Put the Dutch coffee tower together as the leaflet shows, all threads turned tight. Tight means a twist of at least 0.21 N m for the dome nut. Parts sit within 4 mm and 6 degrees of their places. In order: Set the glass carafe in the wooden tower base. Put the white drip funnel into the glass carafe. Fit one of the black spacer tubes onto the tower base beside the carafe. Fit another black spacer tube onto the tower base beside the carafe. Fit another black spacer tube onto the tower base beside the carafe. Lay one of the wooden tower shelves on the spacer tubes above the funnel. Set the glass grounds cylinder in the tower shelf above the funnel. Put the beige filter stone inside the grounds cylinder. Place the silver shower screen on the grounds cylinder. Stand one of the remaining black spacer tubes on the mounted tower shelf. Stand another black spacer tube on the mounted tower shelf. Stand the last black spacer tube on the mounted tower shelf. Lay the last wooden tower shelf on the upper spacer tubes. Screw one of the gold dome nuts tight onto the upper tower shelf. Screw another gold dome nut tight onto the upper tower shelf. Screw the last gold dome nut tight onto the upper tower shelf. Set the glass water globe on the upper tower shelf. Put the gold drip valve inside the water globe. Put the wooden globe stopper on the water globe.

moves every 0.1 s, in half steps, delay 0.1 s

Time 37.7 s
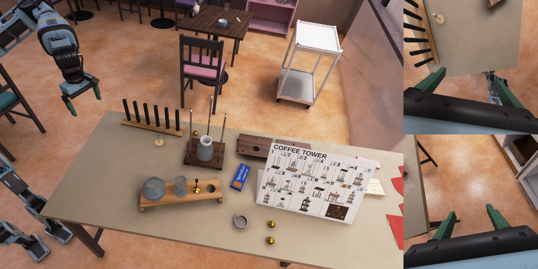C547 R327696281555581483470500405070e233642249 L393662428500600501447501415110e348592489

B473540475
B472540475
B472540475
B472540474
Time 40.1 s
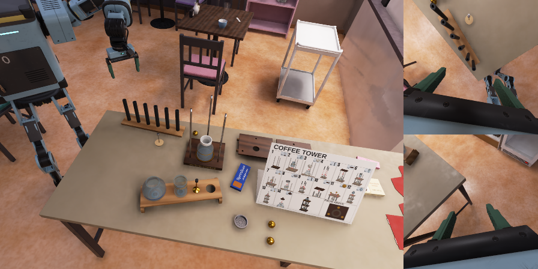C547 R294696387541582460430500428070e195642400 L419662488500600501414501449110e407592563

B476535478
B476534478
B477533479
B478532480
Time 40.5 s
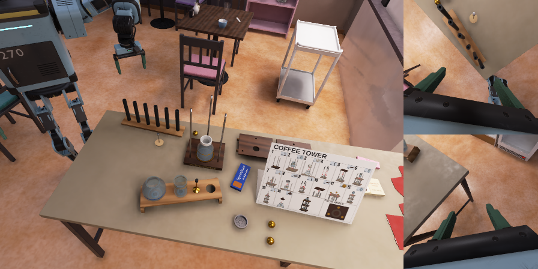C547 R294696403539582457426500433070e196642424 L425662496500600501411501455110e418592571

B478531480
B479530481
B479529482
B480528482
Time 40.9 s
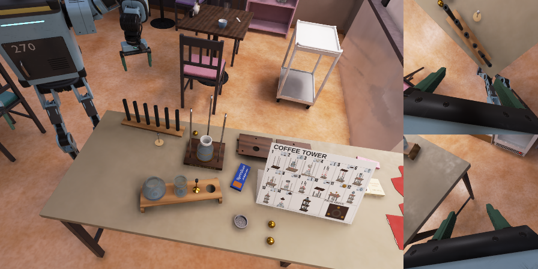C547 R294696418536582454422500438070e198642444 L431662502500600500408501460110e428592578

B481527483
B482526484
B482525484
B483524485
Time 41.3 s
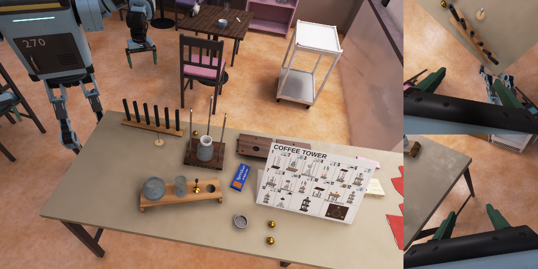C547 R295696431533581453418500442070e201642462 L437662507500600500406501465110e438592583

B484523486
B485521486
B486520487
B487519488
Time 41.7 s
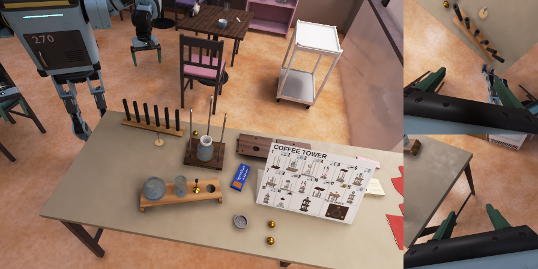C547 R297696441531581451416500446070e204642477 L441662512500600500405501469110e446592587

B488517489
B488516490
B489515491
B491513492
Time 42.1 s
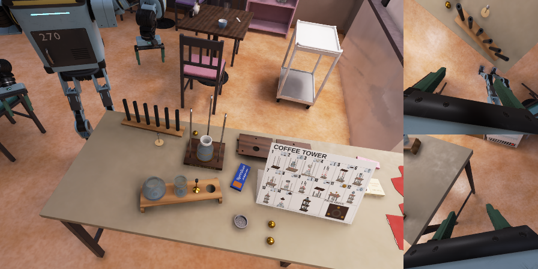C547 R298696449529582450414500449070e206642488 L445662514500600500404501473110e452592590

B492511492
B492510493
B493509494
B495508495
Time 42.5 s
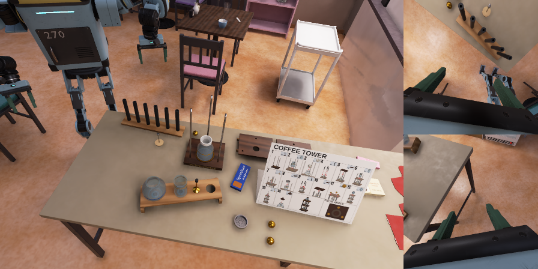C547 R299696455528582449413500451070e208642496 L448662516500600500403501475110e457592592

B496507496
B496505497
B497503498
hold
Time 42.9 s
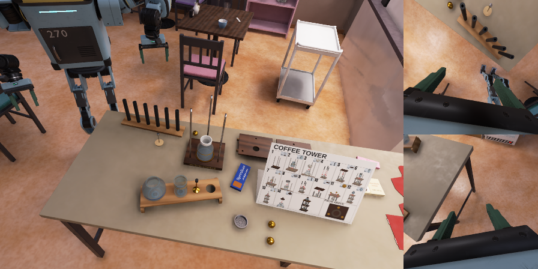C547 R300696458528582449412500452070e210642500 L449662517500600500403500476110e459592593

B500501499
B500502499
B499504498
B499506497
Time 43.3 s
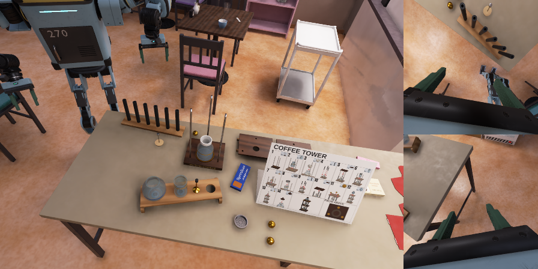C547 R300696458527582449412500452070e210642501 L449662517501600500403501477110e460592593

B499508495
B499510494
B498512493
B498513492
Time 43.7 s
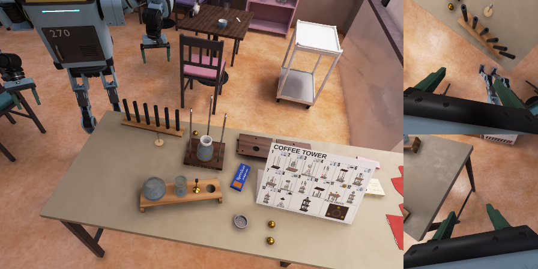C547 R302696460527582449411500454070e212642504 L452662517501600500402501478110e463592592

B497515490
B497518489
B497520488
B497522487
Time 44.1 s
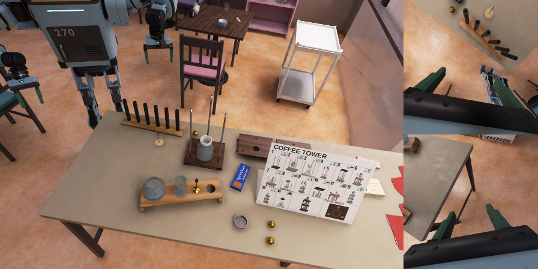C547 R304696463525582448410500456070e216642510 L456662516501600500402501481110e470592591

B497523486
B497525485
B496526484
B496528483
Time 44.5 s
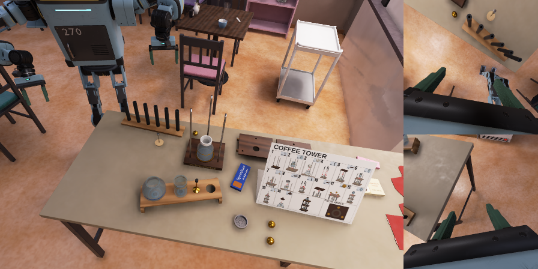C547 R309696468523582447408500460070e223642518 L463662514501600500401501485110e480592588

B496529483
B496531482
B496532480
B495533479
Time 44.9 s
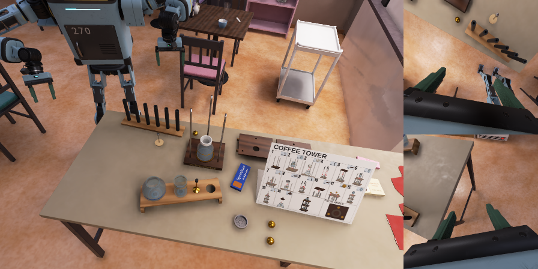C547 R315696473520581446406500465070e231642528 L471662511501600500400501490110e492592584

B495535479
B495536479
B495536478
B495537478
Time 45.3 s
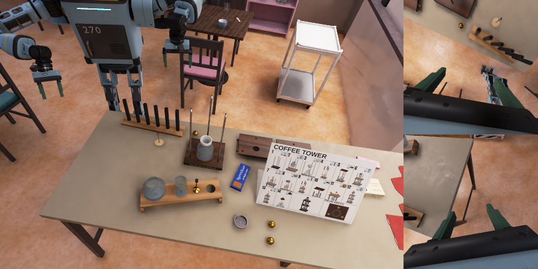C547 R322696479517581444404500471070e243642539 L480662507501600500400501497110e506592578

B495538477
B495539477
B495539476
B495539476
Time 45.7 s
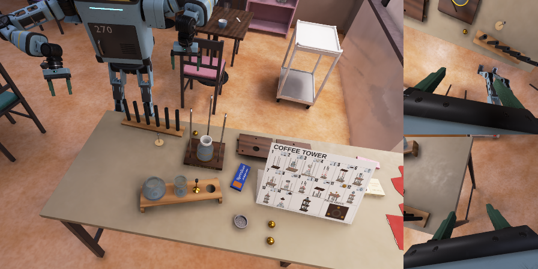C547 R331696485513581443402500478070e256642551 L490662502501600500400501504110e521592571

B495539476
B495540476
B494540476
B494540476
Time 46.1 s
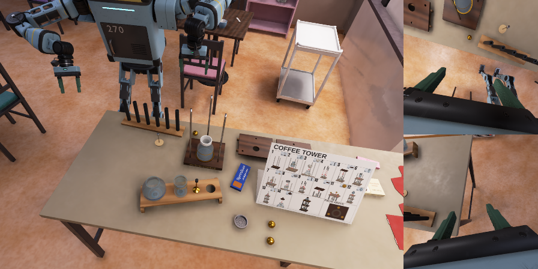C547 R340696491508581443401500485070e270642562 L500662495501600500401501512110e536592562

B495540476
B495540476
B495539477
B495538477
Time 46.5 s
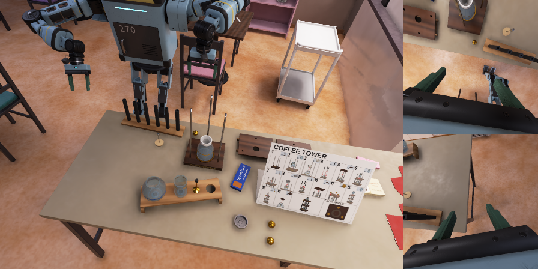C547 R350696496504581442400500493070e285642572 L510662488501600500402501519110e551592552

B495538477
B495537477
B495536478
B495535479
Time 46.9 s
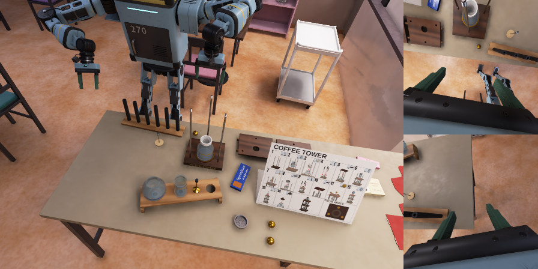C547 R360696500500581442400500500070e301642581 L519662481501600500403501526110e564592542

B495534480
B496533480
B496532480
B496530482
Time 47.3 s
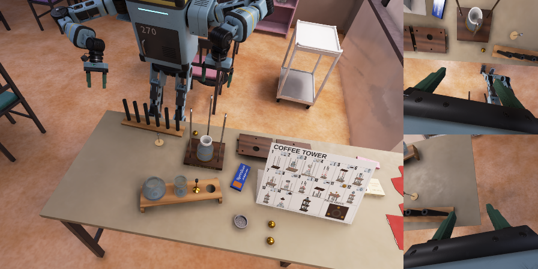C547 R369696503496581442400500506070e315642587 L527662474501600500405501532110e575592532

B496529483
B496527483
B496526484
B496524486
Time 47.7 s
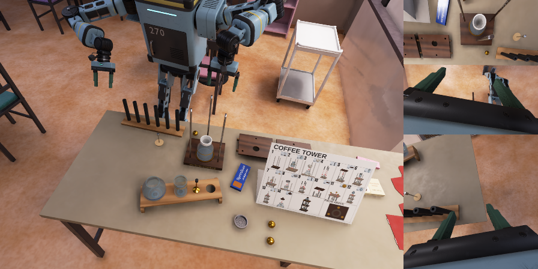C547 R377696505493582443401500512070e327642592 L532662467501600500407501537110e584592523

B497523487
B497521487
B497519488
B498517490
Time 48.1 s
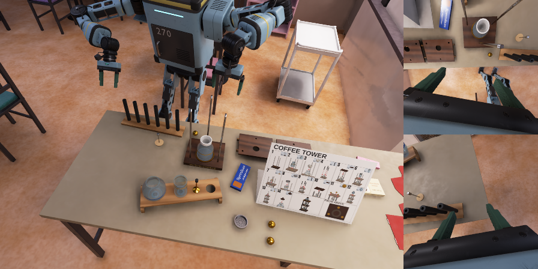C547 R383696507490582443401500516070e337642596 L537662462501600500409501541110e591592515

B498515491
B498513492
B498511493
B499509495
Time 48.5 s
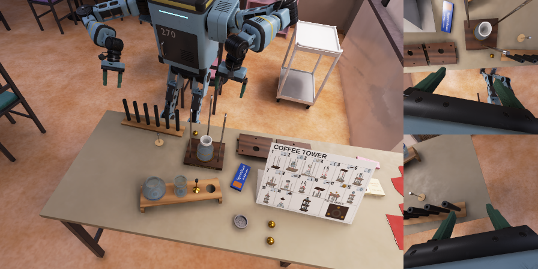C547 R387696507489582443402500519070e344642598 L540662458501600500410501544110e596592510

B499507496
B499504497
B500502498
hold
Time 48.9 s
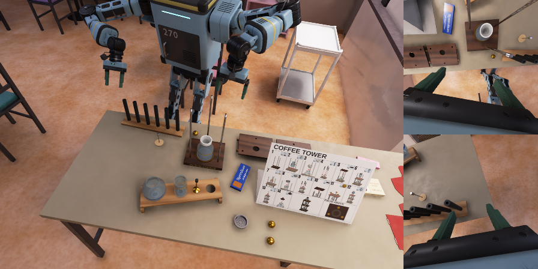C547 R389696508488582443402500520070e347642599 L541662457501600500411500545110e598592507

hold
hold
hold
L494490508498500500460
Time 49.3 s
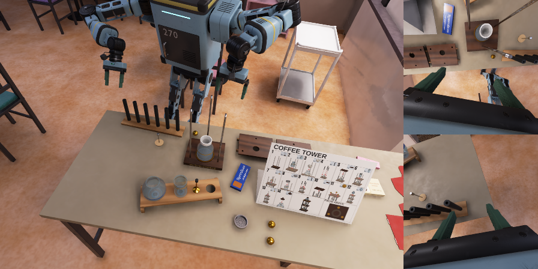C547 R389696508488582443402500520070e347642599 L541662456501600500411501545110e597592507

L484476518496502502460
L472456534494504504460
L462444546490504506460
L462450546488508506469
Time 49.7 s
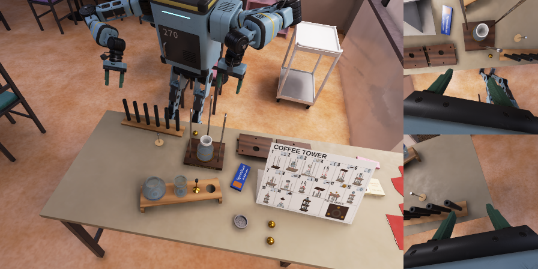C547 R389696508488582443402500520070e347642599 L537657460499600497411500546073e599591509

L466470542488510508500
L474500530488514510500
L484528518486520512500
L494558508486524512500
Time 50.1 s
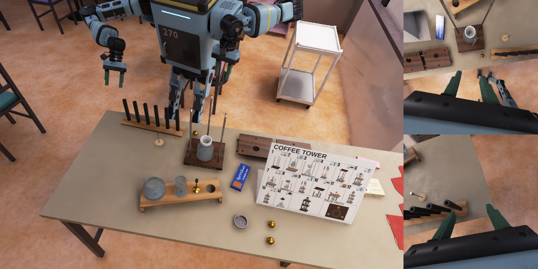C547 R389696508488582443402500520070e347642599 L530650469492599488415500553042e602591514

L500576502486524512500
L500568500488520512500
L498548500490514508500
L496538500492512506500e506640496
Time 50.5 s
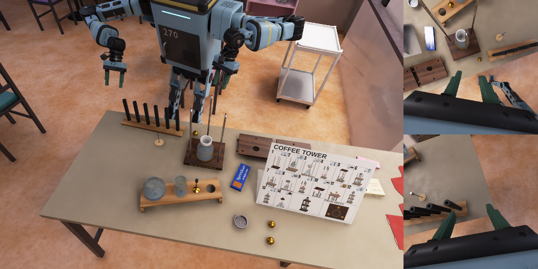C547 R389696508488582443402500520070e347642599 L529664471480596480426499567042e610613514

L498538500494512506500e496658502
L496548500492512508500e490634516
L484566504490516510500
L466574508488520512500
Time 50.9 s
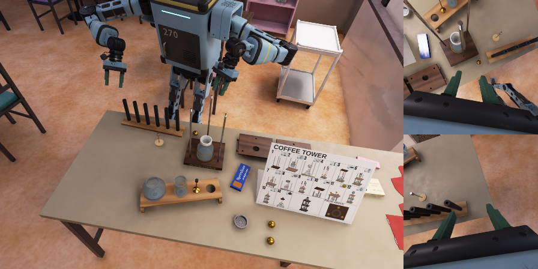C547 R389696508488582443402500520070e347641599 L528674471473593477433499574042e610643515

L448570510488520512500
L432566512490518514500e478552502
L420564511492518514500e464568496
L414562513492516514500e454578496
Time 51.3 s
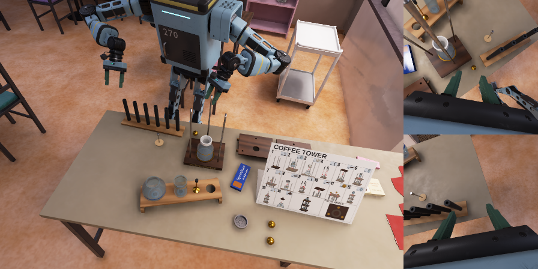C547 R389696508488582443402500520070e347642599 L517689473460588474445499583042e607658519

L412560515490516514500e448580502
L412562517492516514500
L416556515492516514500
L428548512494514512500
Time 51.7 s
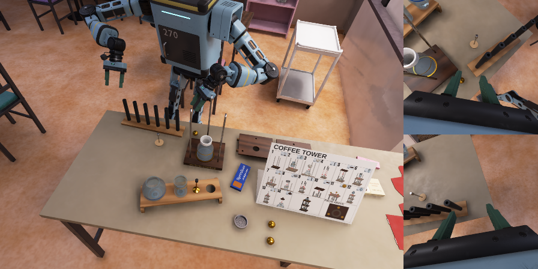C547 R389696508488582443402500520070e347642598 L498703477448582475456500590042e596675519

L450536510496510510500
L472522506
L488510502500502502500
hold
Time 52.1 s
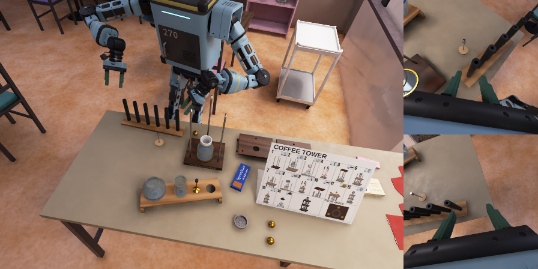C547 R389696508488582443402500520070e347642599 L486712479441577476463500593042e589684521

hold
hold
hold
L496508500
L490518498
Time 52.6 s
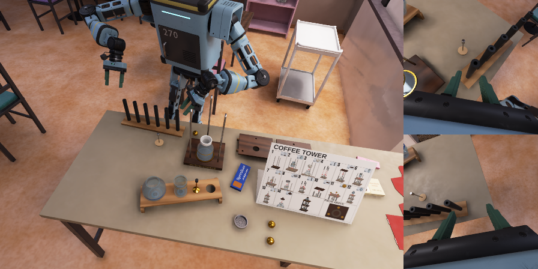C547 R389696508488582443402500520070e347642599 L486712479440577477464500593042e588684521

L482532496
L474542494
L470544492
L470540490
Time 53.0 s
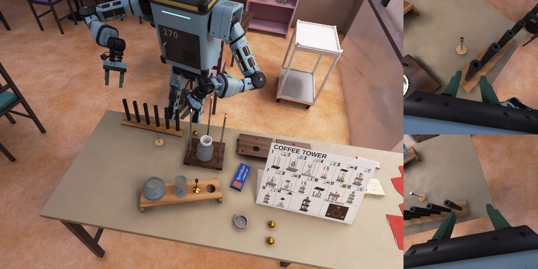C547 R389696508488582443402500520070e347642599 L481720478440577477464500593042e584687522

L478530492
L486518494
L494510498
L498502500
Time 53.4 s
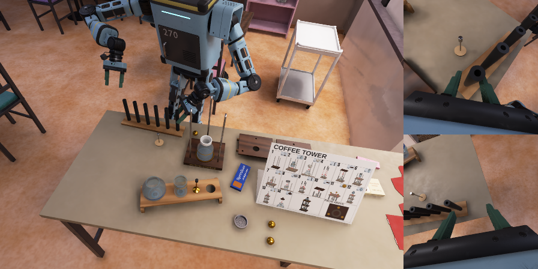C547 R389696508488582443402500520070e347642599 L477726476440577477464500593042e579691522

hold
L500500500500500500471
L500500500
hold
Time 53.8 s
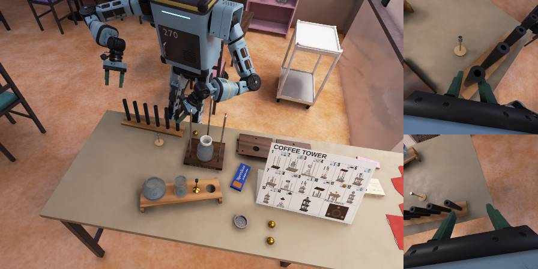C547 R389696508488582443402500520070e347642599 L477726476440577477464500593027e578691522

hold
hold
L500494500
L500486500500498500490
L500474500
